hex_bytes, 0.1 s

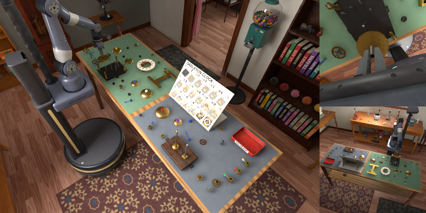R -458 894 1285, -1 100 -1, 45 0 -89, 11. Base. Camera 1099, 0 77 64, 100 1 0

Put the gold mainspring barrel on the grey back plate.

8067FE88E800800800F14800800800
